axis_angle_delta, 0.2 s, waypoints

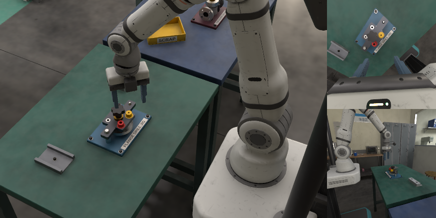R 450 2 184, 0 -1 -100, -74 -67 0, 70. Base. Camera -49 779 1099, 31 -62 -72, -90 -44 0

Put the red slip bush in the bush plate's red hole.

done
